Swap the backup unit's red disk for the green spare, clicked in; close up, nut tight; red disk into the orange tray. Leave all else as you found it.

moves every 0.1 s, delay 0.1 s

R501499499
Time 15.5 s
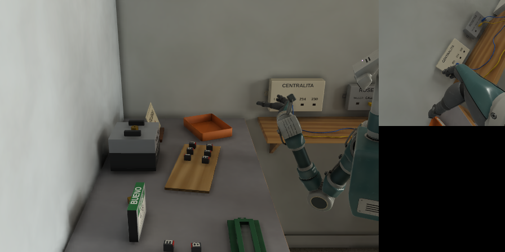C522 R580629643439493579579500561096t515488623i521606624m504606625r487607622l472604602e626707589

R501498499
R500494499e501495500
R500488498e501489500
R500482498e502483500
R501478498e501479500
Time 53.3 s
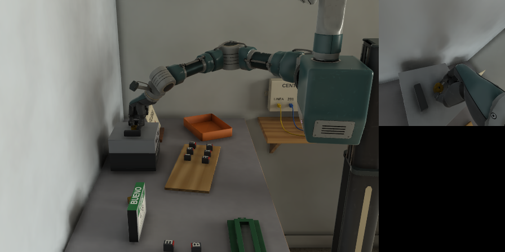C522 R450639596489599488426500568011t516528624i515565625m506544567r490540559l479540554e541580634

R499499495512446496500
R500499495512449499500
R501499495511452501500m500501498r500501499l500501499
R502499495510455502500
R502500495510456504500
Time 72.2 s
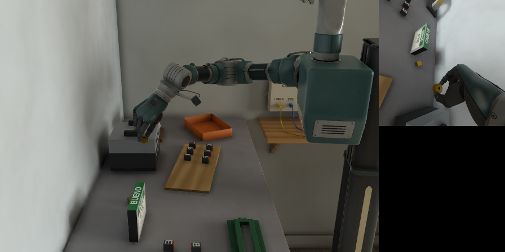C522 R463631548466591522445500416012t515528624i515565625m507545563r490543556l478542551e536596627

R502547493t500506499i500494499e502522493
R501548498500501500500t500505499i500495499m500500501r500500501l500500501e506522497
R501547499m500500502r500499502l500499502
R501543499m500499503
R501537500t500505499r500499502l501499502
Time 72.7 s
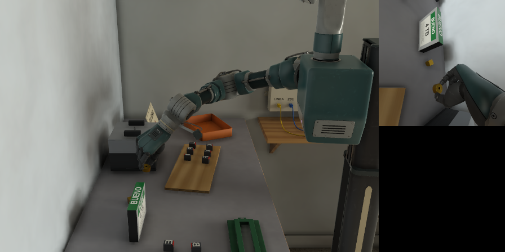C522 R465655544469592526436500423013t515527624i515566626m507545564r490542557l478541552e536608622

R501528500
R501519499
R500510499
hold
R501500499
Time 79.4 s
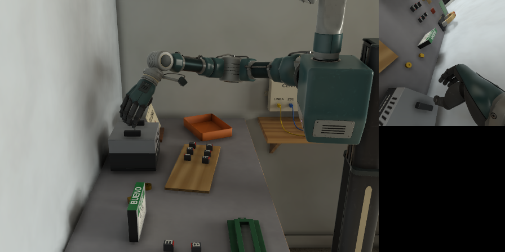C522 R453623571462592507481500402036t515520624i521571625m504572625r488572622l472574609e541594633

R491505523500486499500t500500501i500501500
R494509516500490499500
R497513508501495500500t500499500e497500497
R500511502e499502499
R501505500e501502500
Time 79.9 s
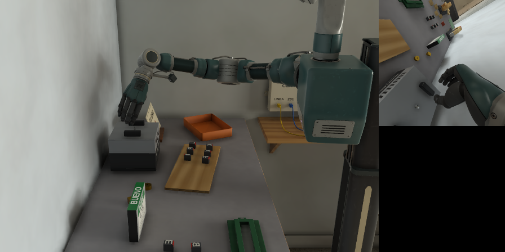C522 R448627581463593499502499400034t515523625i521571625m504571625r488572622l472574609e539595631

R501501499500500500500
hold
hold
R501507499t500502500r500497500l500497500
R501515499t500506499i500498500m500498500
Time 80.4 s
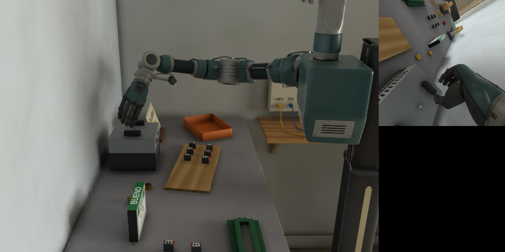C522 R448628582463593499502500400034t515522625i521571625m504571625r488572622l472574609e539595631

R500519500t500503500i500499500r500498500l500498500
R500516500t500503500m500499500r500499500l500499500
R501514499t500506499i500497500m500498500
R501511499t500501500i500500501m500499500
R501506499t500498500i500499500
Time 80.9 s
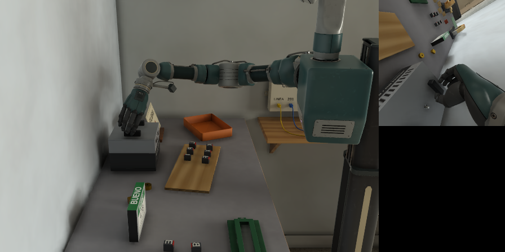C522 R448636582463593499502500400027t515527624i521570625m504569625r488569622l472571609e540599630

hold
R501500499
hold
R501500499501499500500t500502500i500498500m500497500r500497500l500497500
Rt500504500i500496500m500495500r500495500l500495500
Rt500504500m500495500r500495500l500495500
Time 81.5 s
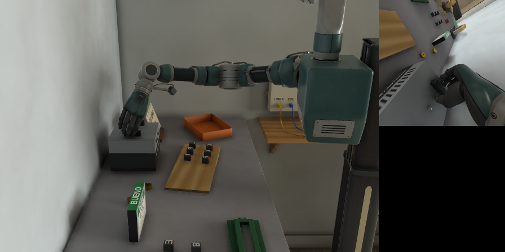C522 R448638582463593499502500400027t515526624i521568625m504568625r488568622l472571609e540600630

Rt500504500i500495500m500495500r500495500l500495500
Rt500504500i500495500m500495500r500495500l500495500
Ri500495500m500495500r500495500l500495500
Rt500504500i500495500m500499500r500495500l501495500
Rt500499500i500495500r500495500l501495500
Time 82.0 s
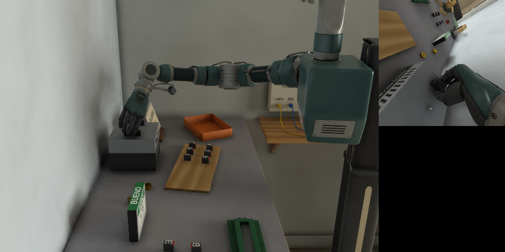C522 R448638582463593499503500400015t515532624i521562625m504561626r488560622l472562609e540600630

Ri500495500r500495500l500495500
Rt501509497i500495498m500496498r500497500l500497500
Rt503528489i500487494m500491496r500497499
Rt505543478i499479490m501487495r501495498
R501499499t506545474i499476488m501488494r501493497
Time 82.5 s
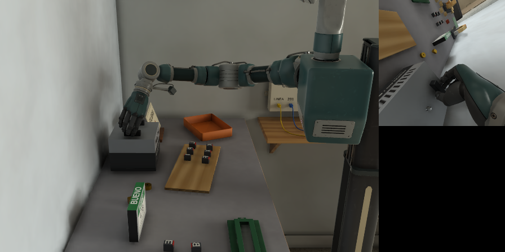C522 R448638582463593499503500400011t515532624i521559625m504559625r487555622l472556609e540600630

R501492498
R501483498500501500500m500487494
R501471498i500475488
R503464498r501496498e496483501
R503459498e495481500
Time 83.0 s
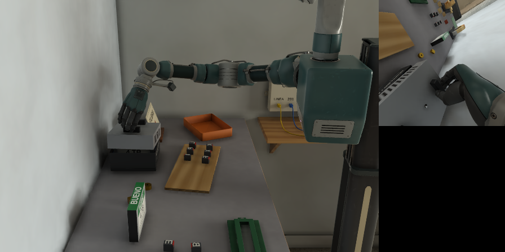C522 R448633582462593499502500400009t517534624i519559625m504558624r488553621l472556609e539598630

R504460496e494481499
R508464486e496485499
R515470474501500500500e497487500
R522482461501499500500
R527494453501499500500t502543475r500498499
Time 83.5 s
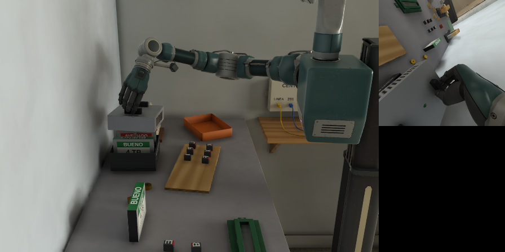C522 R451615577462593499502500400009t518534624i521559625m504557624r488552620l472556609e538589631

R529500449501499500500
R529500449
R529499449501499500500e493498493
R529500449e491496491
R528499449501499500500
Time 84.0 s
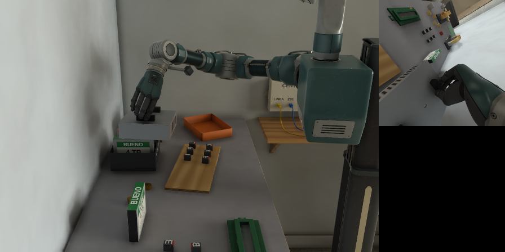C522 R465613553462593500504502400009t518534624i521559625m504557624r488553620l472556609e537590630

R529500450501499500500
R529500449501499500500
R529500449501499500500
R529499449502499500500t501543475
R529500450
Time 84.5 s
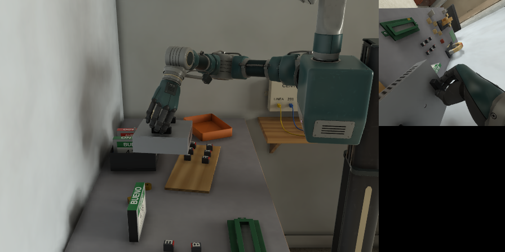C522 R480613527462593501505503400009t518534624i521559625m504557624r488553620l472556609e529588621

R529500450501499500500
R529501450
R526506454501499501500e485497468
R523513461e488499470
R515523475
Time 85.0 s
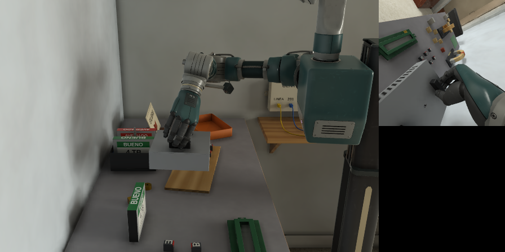C522 R494615502462592502507505400009t517534624i521559625m504558625r488553620l472556609e520586604

R507532489
R501535498t500543475m501488494r500498500
R501535500
R501535500
R501535500r501496499
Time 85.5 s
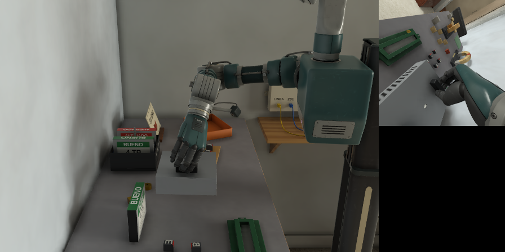C522 R498630496462592502507505400009t516534624i521559625m504558625r487553621l472556609e520594600

R501534500
R501533500
R501527499t500543475r500498499
R501520499501500500500
R501510499
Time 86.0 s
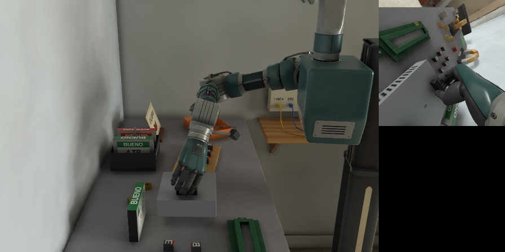C522 R498647496462592502507505400009t516534624i521559625m504558625r488553621l472556609e522604600

hold
Rm501487493r501496498
hold
R500500499
R500507499501500501500
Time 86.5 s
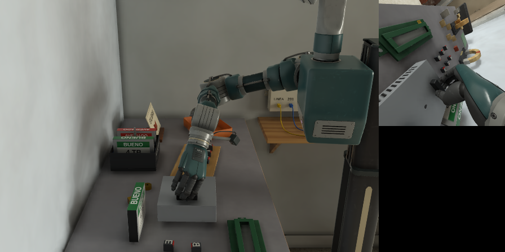C522 R498650496462592502507505400009t516534624i521559625m504558625r488553621l472556609e523606600

R500514498
R500515498501500501500
R500511498
R501508499
R502506499
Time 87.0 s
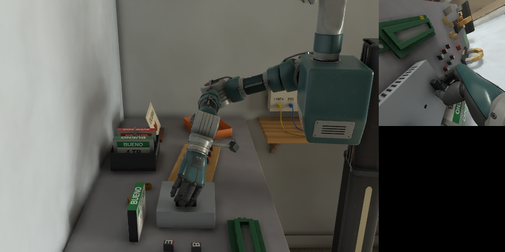C522 R498656496460592503507506400009t516534624i521559625m504558625r488553621l472556609e524609600

R501505500
hold
hold
R501500499501500500500
hold
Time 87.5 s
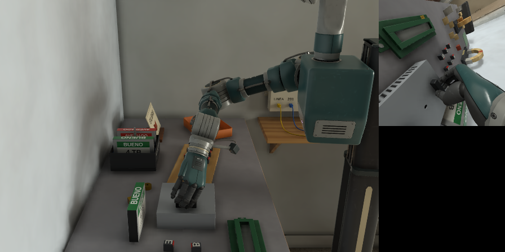C522 R498656496460592502507505400009t516534624i521559625m504558625r488553621l472556609e524610600

hold
R501500499
R501499499t499543475i498475488
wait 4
R501503499t498524491i499487495m501493497r500498499
R501505500t501500500i500499500m500499500r500499500
R501505500t500499500i500501500m500501500r500501500l500501500
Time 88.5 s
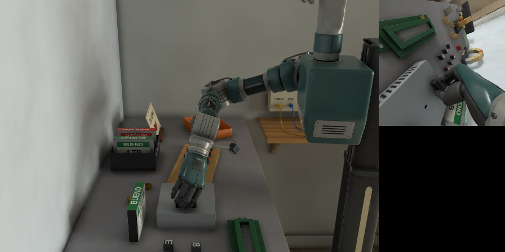C522 R498656495460592502507505400010t516533624i521559625m504558625r488553621l472556609e524609600

R500503500t500499499i500502500m500502500r500503500l500502500
R500494500t500500499i500504500m500503500r500504500l500503500
R501481500t500499499i500505500m500503500r500504500l500504500
R501467499t499493500i500510500m500508500r500511500l500511500
R502460498t499488500i500513500m500513500r500512500l500512500
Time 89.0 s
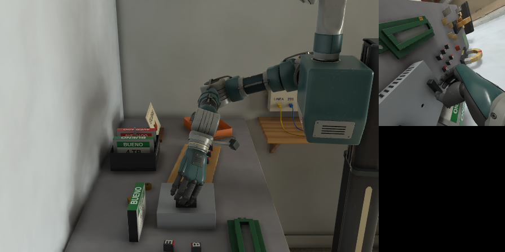C522 R498652496460592502507506400017t516530624i521563625m504561625r488557621l472560609e523608600

R500458500500502500500t499491501i500509501r500512501l500511500
R499458504499505499500m500506500r500510501l500509500
R494462516498515496500
R488469529496525494500
R483482539494533493500
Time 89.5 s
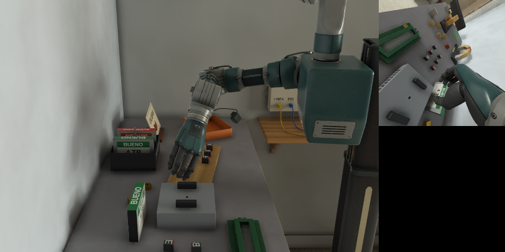C522 R496631500464593506493504400038t515520625i521574626m504573625r488574622l472575609e521598601

R481493543494536492500
R481498544494537492500e513502525
R480499544493538493500e514502525
R481499545492538494500
R481499545492538495500
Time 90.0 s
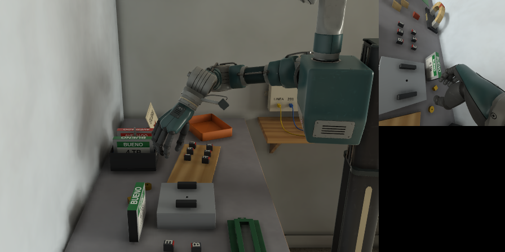C522 R486628523484598511434498425038t515520625i521573626m504573625r488574622l472576609e527597614

R481499546491537495500
R481499546491537496500
R482499547490538498500
R483499546490538499500e514504515
R483499546490538500500e513502514
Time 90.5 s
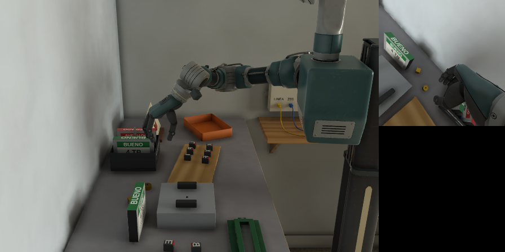C522 R476628547496600500402496483038t515520625i521573626m504573625r488574622l472576609e535601625

R483500546490537501500
R483499546490537503500
R483499546491538504500
R484499546492538505500
R484500545492538506500e505505503
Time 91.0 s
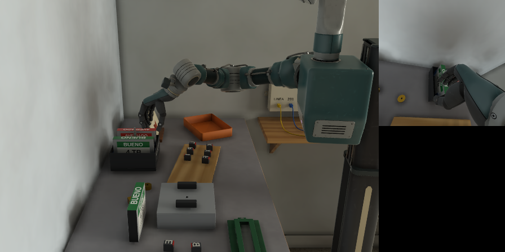C522 R466628571488598487413496549038t515520625i521573626m504573625r488574622l472576609e541603631

R484500545493537508500e503502502
R484499544494537509500
R485499543494537509500
R486501541494536509500
R488506535496530507500
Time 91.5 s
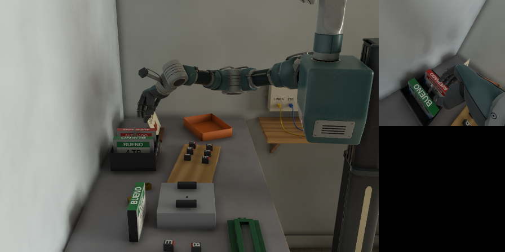C522 R457628595466593489463497593038t515520625i521573626m504573625r488574622l472576609e542605631

R491512526497523505500
R495515514499513504500
R499515505500506502500
R501509500
hold
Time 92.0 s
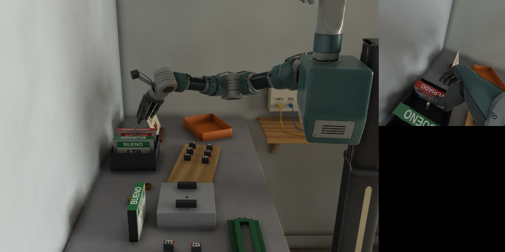C522 R453634605458591497491499600038t515520625i521573626m504573625r488574622l472576609e542609628

hold
R500499499
hold
R501500499
R501508499e503501502
R501517500499500500500e505505502
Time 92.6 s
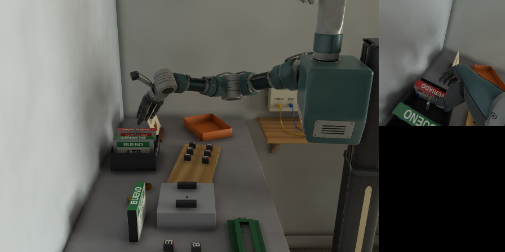C522 R453635605458591497491499600038t515520625i521573626m504573625r488574622l472576609e542610628

R501522500e505508501
R502523500e505509500
R501521499
R501519499
R501516498500499500500
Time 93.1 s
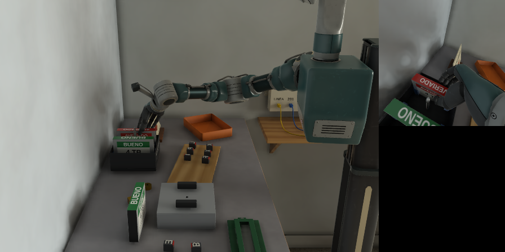C522 R453646605458591496491500600038t515520625i521573626m504573625r488574622l472576609e544613628

R501513499
R501507499
hold
R501500499
hold
Rt500504500i500496500m500498501r500497500l500498500
Rt500507500i500494500m500496501r500494500l500495500
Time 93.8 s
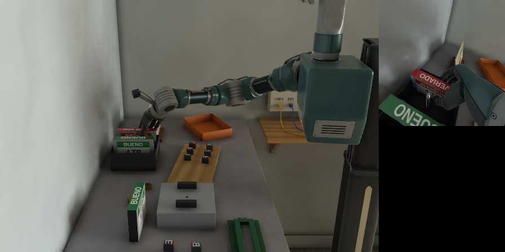C522 R453651605458591496490500599038t515520625i521573626m504573625r488574622l472576609e545616627

Ri500494500m500495500
Rt500506500i500494500m500494500r500494500l500495500
Rt500505500i500494500m500494500r500494500l500495500
Rt500500499i500494500m500494500r500494500l500495500
Ri500499499m500494499r500494500l500494500
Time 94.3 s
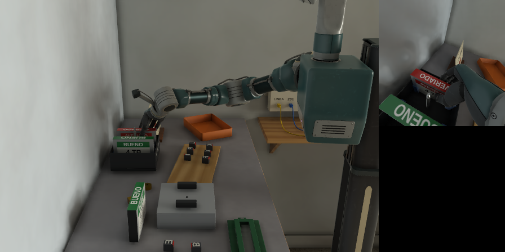C522 R453651605458591496490500600024t515527625i521566626m504566626r488566622l472569609e545616627

Rt500503499i500496499m500499499r500494500l500493500
Rt501518496i499491497m500497498l501494500
Rt503530490i499484495m501495497r500496498
Rt504538485i499480493m501491497r501493497
Rt504536485
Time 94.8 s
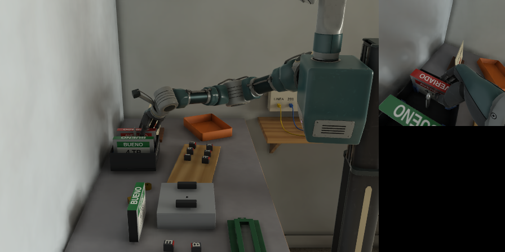C522 R453651605458591496490500599021t515528624i521564626m504563625r487561623l473560609e545616627

Rm500491497r501494498l500499500
hold
R501498499
R501492499l500498499
R501483499
R501470499
R502460498e494484503
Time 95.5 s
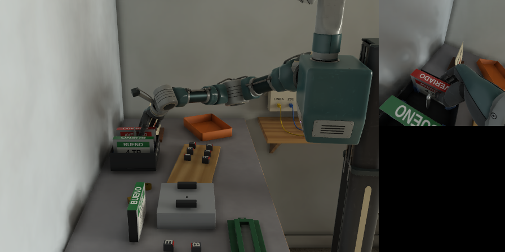C522 R453648605458591496490500599020t515529624i521564626m504563625r488561622l472559609e545615628

R502453498e492481503
R502450499e491480502
R503448500500501500500e492479502
R506451503500502501500e494480503
R519460515500505501500e505485511
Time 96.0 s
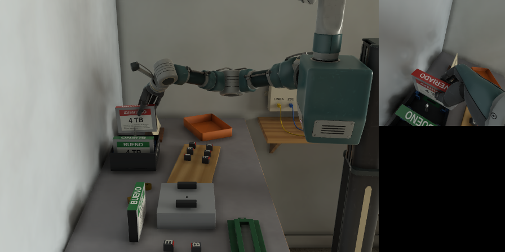C522 R453624605458591496491500600020t516529624i521565626m504563625r488561622l472559609e541606629

R533471528500509500500t502534485i499479492e517490520
R544484539500512500500e531487531
R548493542500514500500e538477536
R550498544500514500500e545472537
R549498544500514500500e548474533
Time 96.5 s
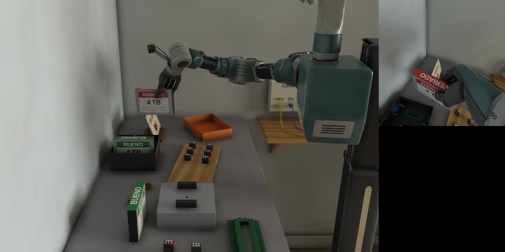C522 R472615623458591504509500600020t516529624i520565626m504563625r488560622l472559609e551598641

R549498543500514500500e548478527
R549498543500515500500t501534485e547485521
R550498543500515500500e548489517
R550498543501514500500e550491514
R550497543501514500500e550489511
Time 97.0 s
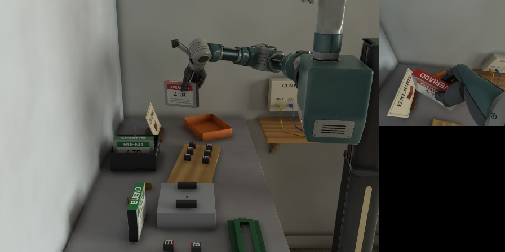C522 R496615647460591514534500594020t516529624i520565626m504563625r488560622l472559609e576588654

R548498543500514500500e548487507
R544505540500513500500
R539515534500511500500t500534486
R528527524501508499500
R517536514501505499500
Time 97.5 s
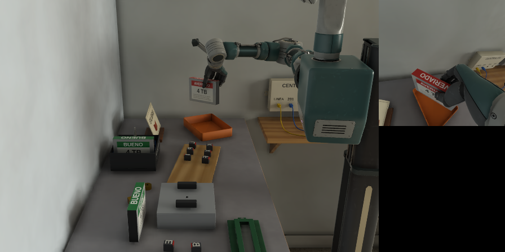C522 R519620669464591523554500584020t516529624i520565626m503563625r488560622l472559609e600582658

R507539505
R503535501
R501527498500500501500
R501518498
R502508498
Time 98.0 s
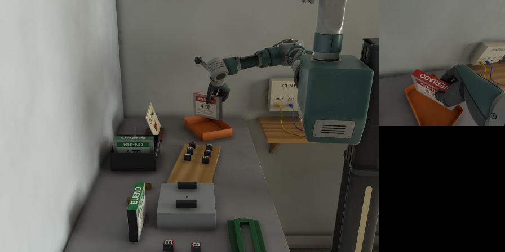C522 R521638671465591524556500583020t516529624i520565626m503563625r488560622l472559609e603582658

hold
hold
hold
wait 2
Rt499534486
R501496499
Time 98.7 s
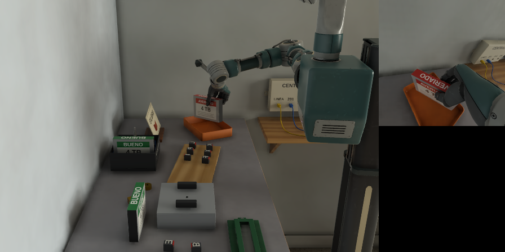C522 R521640671465591524556500583020t516529624i520565626m503563625r488560622l472559609e603583658

hold
hold
hold
R500507496502500501500
R500517494504500502500
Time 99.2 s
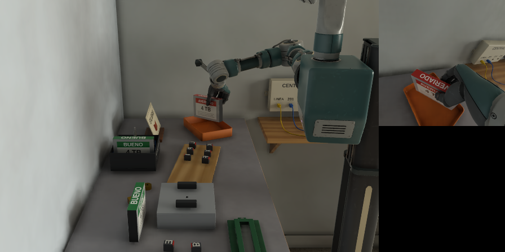C522 R521640671465591524556500583020t515529624i520564626m503563625r488561622l472559609e603583658

R500525493504500502500
R500524494504500502500
R500519495503500502500
R501512497
R501507498
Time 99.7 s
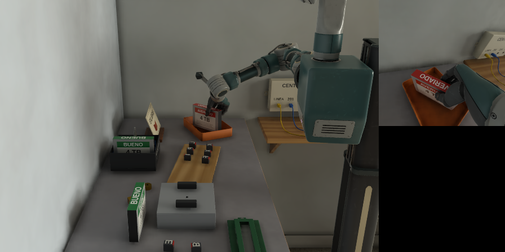C522 R521652669463588529556497583020t515529624i520564626m503563625r488561622l472559609e599586657

R501504499
R501502499
hold
hold
R501498499
hold
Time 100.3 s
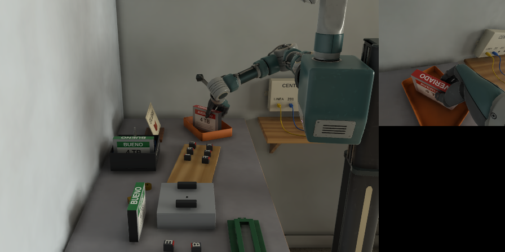C522 R521653669462588529556497583020t515529624i520564626m503563625r488561622l472559609e599587657

hold
hold
R501497498
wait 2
R501498499
hold
R501500499t499518495i501489497m500496499r500497499l500499500
R500502499t499500500i500499500m500499500r500499500l500501500
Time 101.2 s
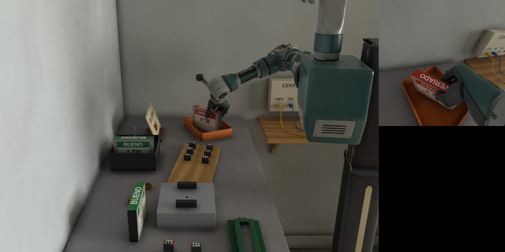C522 R521653669462588529556497583020t515529624i520564626m503563625r488561622l472559609e599587657

R500503499t500499500i500501500m500501500r500501500
Rt500499500i499502500m500502500r500502500l500502500
R501496498t500499500i500502500m500503500r500503500l500503500
R501484498t500498500i500503500m500503500r500503500l500503500
R501470499t500493499i500507499m500508499r500510500l499513500
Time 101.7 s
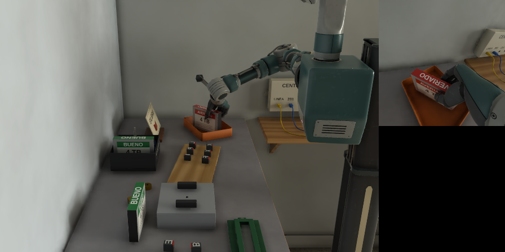C522 R521654669462588529556497583025t515526625i520567626m503565626r488563622l472561609e599587657

R501462499t500492499i500508499m500509499r500512500l499515500
R501458497t500494500m501507500l500513500
R500457495500499499500t500498500i501502500
R496461484500495499500
R490469469500489500500
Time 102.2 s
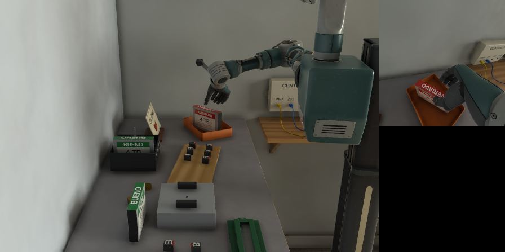C522 R521635669462588529556497583042t515518624i520575625m504575625r487575622l472577609e602583658

R485480454499483500500
R482490444499479500500
R481498440499478500500
R480500439499477500500
R480500440499477500500e472510496
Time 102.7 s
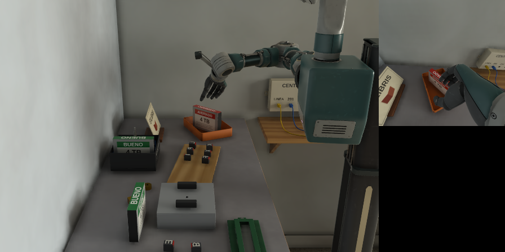C522 R513626645456588516530498596041t515519624i521575625m504575625r487576622l472577609e595586657

R480500439499477500500e469509495
R480499439499478500500
R479499439499478499500
R479499440499478499500
R479500439499477499500
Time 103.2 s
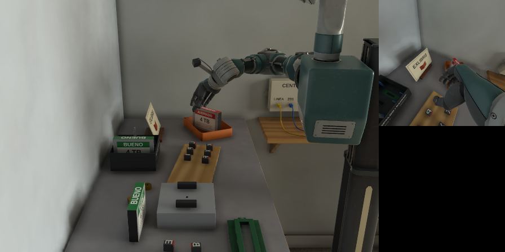C522 R502626614454589496490499599041t515519624i521575625m504575625r487576622l472577609e577592654

R480500439499477500500e463510483
R480499439500477500500e463506482
R479499440500478500500e463504480
R479500439500478500500
R479500439500477500500
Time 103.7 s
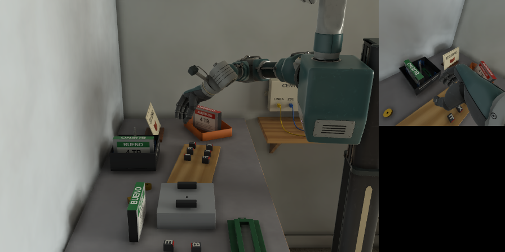C522 R492626582461589478452500587041t515519624i521575625m504575625r487576622l472577609e556597644

R479499439500477500500
R479499439500478500500e468501472
R479499439501478500500e469499471
R479499439501477500500e472499470
R479499439500477500500e474500468
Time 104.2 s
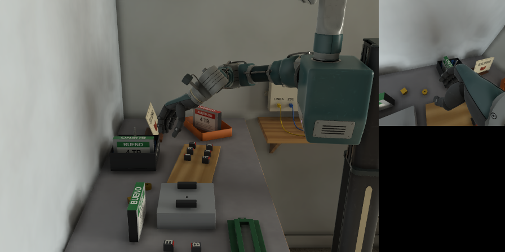C522 R481626550473590466421500561041t515519624i521575625m504575625r487576622l472577609e538599629

R478499439500478500500e475499466
R478500439500478500500e476499463
R478499438500477500500e478498463
R478500438500477500500e480497462
R479503441500479500500e482498460
